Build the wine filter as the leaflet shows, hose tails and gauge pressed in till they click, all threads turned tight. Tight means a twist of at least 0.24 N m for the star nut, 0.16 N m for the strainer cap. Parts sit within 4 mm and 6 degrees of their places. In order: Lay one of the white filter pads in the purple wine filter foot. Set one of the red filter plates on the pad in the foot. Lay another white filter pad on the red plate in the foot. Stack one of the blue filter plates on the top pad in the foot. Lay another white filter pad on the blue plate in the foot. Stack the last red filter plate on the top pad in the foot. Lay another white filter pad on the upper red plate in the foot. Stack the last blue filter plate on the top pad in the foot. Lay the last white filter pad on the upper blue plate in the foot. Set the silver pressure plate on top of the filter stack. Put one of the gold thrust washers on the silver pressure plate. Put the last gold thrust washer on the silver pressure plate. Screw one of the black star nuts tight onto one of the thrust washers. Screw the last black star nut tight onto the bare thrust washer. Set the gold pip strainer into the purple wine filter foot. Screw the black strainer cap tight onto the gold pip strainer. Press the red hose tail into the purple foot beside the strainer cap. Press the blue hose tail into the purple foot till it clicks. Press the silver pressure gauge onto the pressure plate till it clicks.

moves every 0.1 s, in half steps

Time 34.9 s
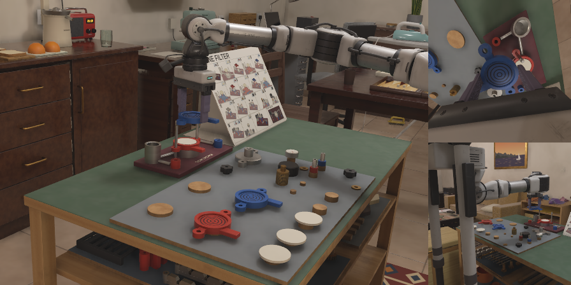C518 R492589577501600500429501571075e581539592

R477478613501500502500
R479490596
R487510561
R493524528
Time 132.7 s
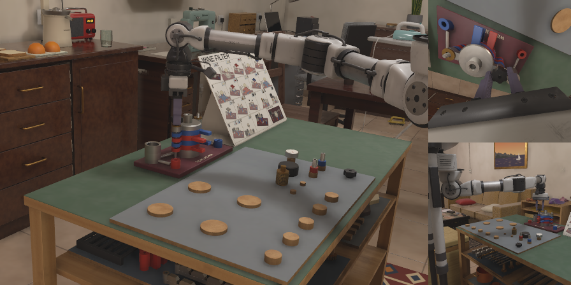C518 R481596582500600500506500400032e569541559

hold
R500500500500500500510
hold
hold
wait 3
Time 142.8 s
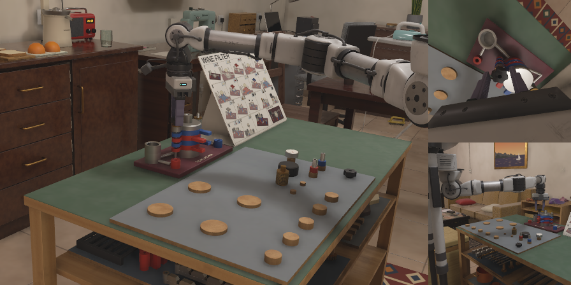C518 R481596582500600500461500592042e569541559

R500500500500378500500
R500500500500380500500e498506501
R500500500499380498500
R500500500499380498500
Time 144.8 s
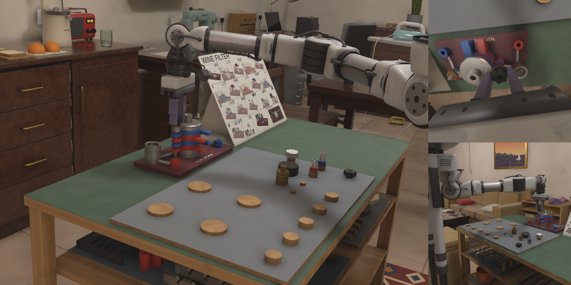C518 R481596582500600500462500408033e569542559

R500500500500536500490
R500500500500582500500
R500500500500612500500
R500500500500620500500
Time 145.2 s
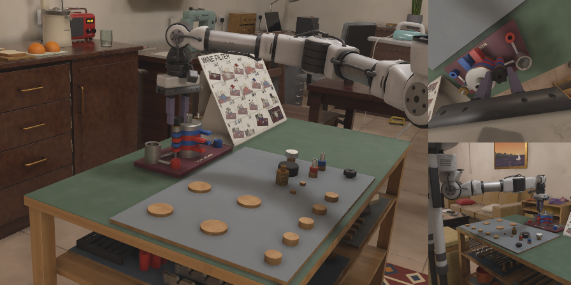C518 R481596582500600500425500434033e569541559

R500500500500620500500e500506500
R500500500500622500500
R500500500500622500500
R500500500500622500500
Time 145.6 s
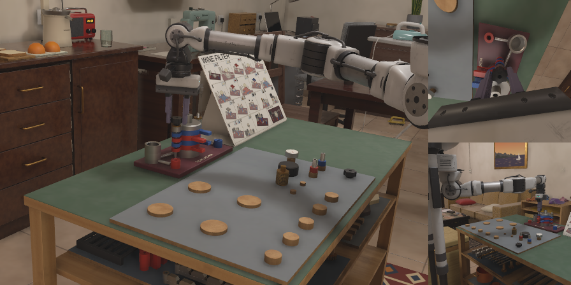C518 R481596582500600500402500521033e569542559

R500500500500620500500
R500500500500620500500
R500500500500620500500
R500500500500622500500
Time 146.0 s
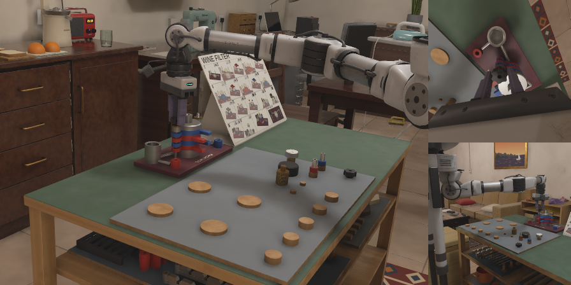C518 R481596582500600500450500586033e569542559

R500500500500622500500
R500500500500622500500
R500500500500620500500
R500500500500620500500e500506500
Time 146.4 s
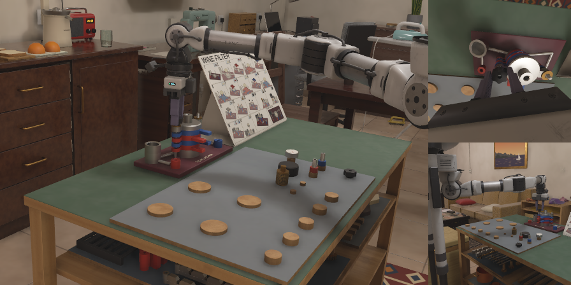C518 R481596582500600500530500595033e569541559

R500500500500620500500
R500500500500622500500
R500500500500622500500
R500500500500622500500
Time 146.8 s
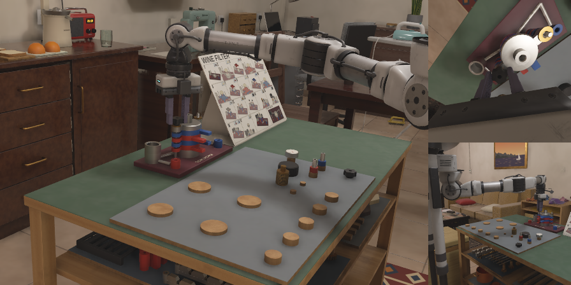C518 R481596582500600500591500541033e569542559

R500500500500620500500
R500500500500620500500
R500500500500620500500
R500500500500622500500
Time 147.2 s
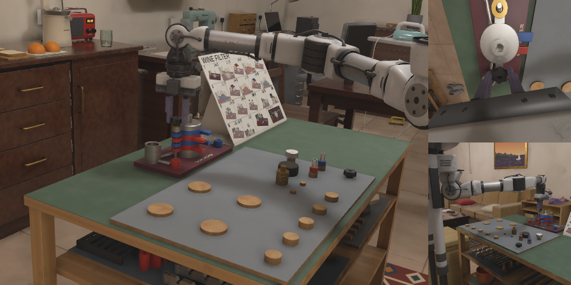C518 R481596582500600500592500461033e569541559

R500500500500622500500
R500500500500622500500e498502501
R500500500500620500500
R500500500500618500500
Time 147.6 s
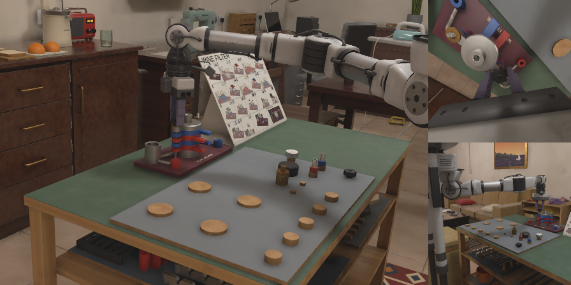C518 R481596582500600500533500406033e569541559

R500500500500584500500
R500500500500540500500
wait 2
R500500500500500500510
hold
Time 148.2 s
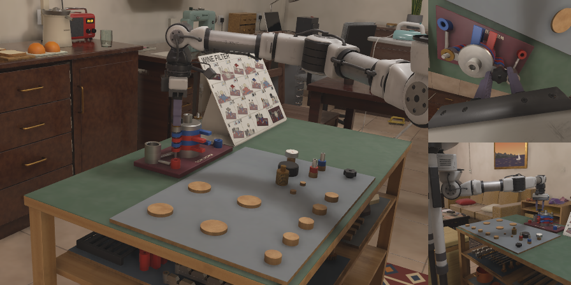C518 R481596582500600500506500400033e569541559

hold
hold
hold
hold
R500500500500496500500
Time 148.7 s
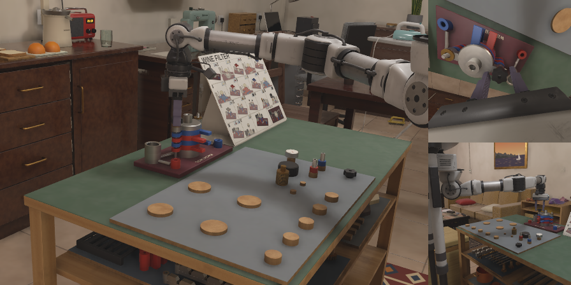C518 R481596582500600500506500400043e569541559

R500500500500466500500
R500500500500426500500
R500500500500400500500
R500500500500392500500
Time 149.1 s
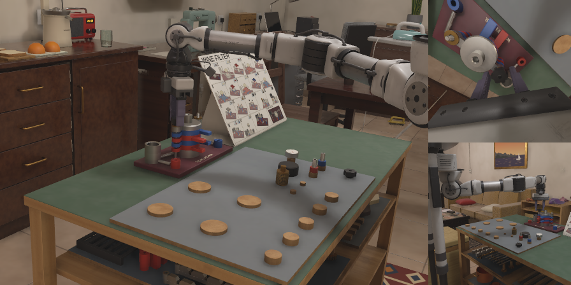C518 R481596582500600500546500411043e569541559

R500500500500390500500
R500500500500390500500
R500500500500390500500
R500500500500390500500
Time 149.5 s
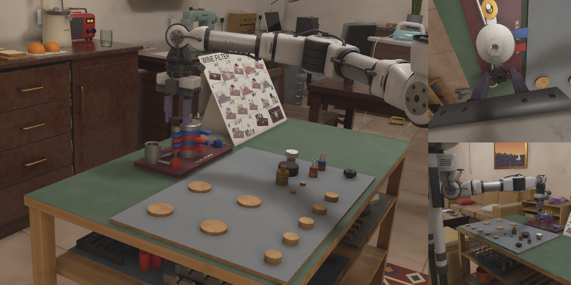C518 R482596582500600500594500467043e569541559

R500500500500390500500
R500500500500392500500
R500500500500392500500
R500500500500392500500
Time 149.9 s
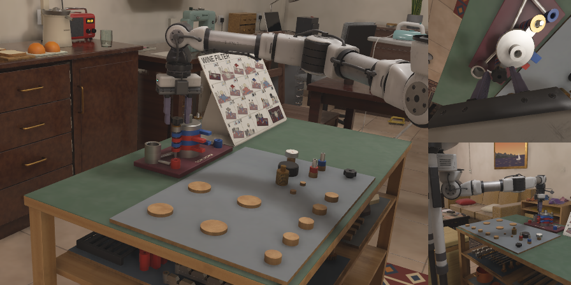C518 R482596582500600500592500540043e569541559

R500500500500390500500
R500500500500390500500
R500500500500390500500
R500500500500394500500
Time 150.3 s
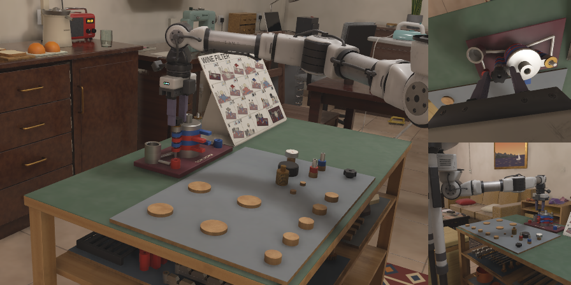C518 R482596582500600500539500592043e569541559

R500500500500424500500
hold
hold
R500500500500500500460
R500500500500500500460
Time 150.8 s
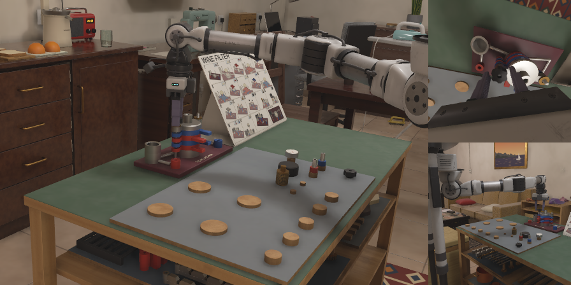C518 R482596582500600500506500600043e569541559

R500500500500500500460
hold
R500500500500500500463
hold
R500500500500502500500
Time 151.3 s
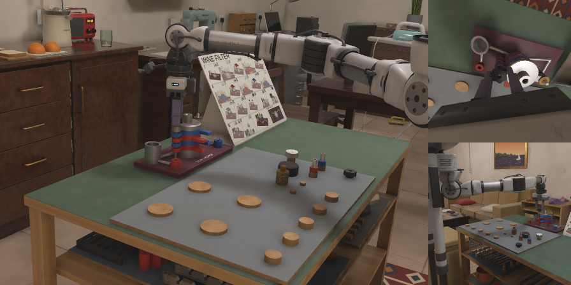C518 R482596582500600500506500600032e569541559

R500500500500534500500
R500500500500574500500
R500500500500602500500e500506500
R500500500501608502500
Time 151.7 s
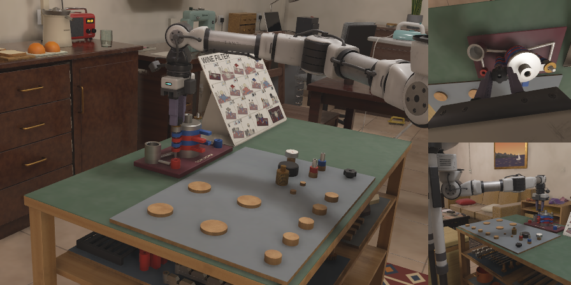C518 R482596582500600500546500589032e569541559

R500500500501610502500
R500500500500610500500
R500500500500610500500
R500500500500608500500
